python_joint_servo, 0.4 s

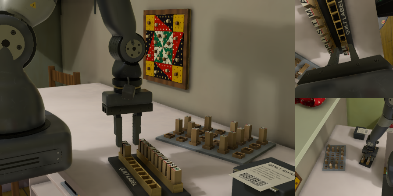R joints 5 36 126 0 17 -85, 323 -23 68, 0 0 -100, -98 19 0, 32. Torso joints 580. Base. Camera -77 -730 351, 53 82 -21, 84 -54 1
arm.servo_j([0.091, 0.634, 2.202, 0.009, 0.305, -1.482])
arm.gripper.move(0.032)
torso.move(0.580)
base.move(0.000, 0.000, 0.000)

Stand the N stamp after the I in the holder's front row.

arm.servo_j([-0.004, 0.628, 2.045, 0.002, 0.467, -1.448])
